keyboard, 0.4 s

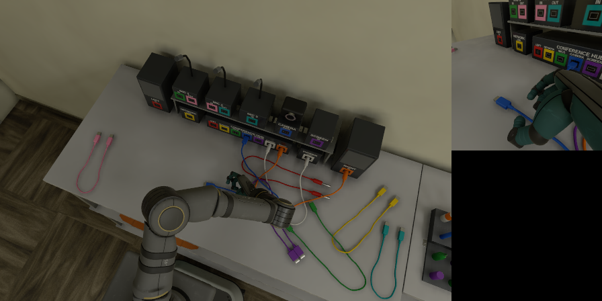R -10 959 313, -71 71 -1, -1 0 100, 19, tips 14 17 90, 14 62 92, 5 36 62. Base. Camera 1000, -1 91 42, 100 1 0

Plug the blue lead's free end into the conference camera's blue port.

> a16 f8 w9 e4 x3 thumb 0 2 0 index 0 -3 -1
